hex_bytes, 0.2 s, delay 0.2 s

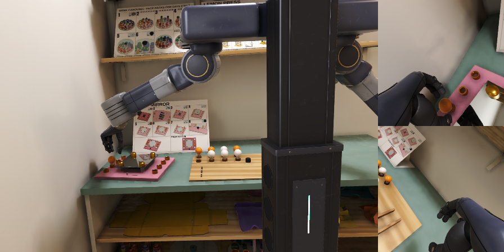R 530 206 1262, -5 99 13, -33 -14 93, 50, tips 15 14 124, 24 79 126, 6 79 125, -10 41 66, -22 39 60. L -365 364 1308, -1 100 1, 85 1 -53, 40, tips 14 -18 124, 24 -74 125, 6 -73 125, -10 -41 58, -22 -41 52. Base. Camera 460, -1 20 98, 100 6 0

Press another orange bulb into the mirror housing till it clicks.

8008008008008008007AE8008008008008008008008008008008008008008008009B595E7F98087FF9DB90A8008008008008008008008008008008008007FA80282B800800800
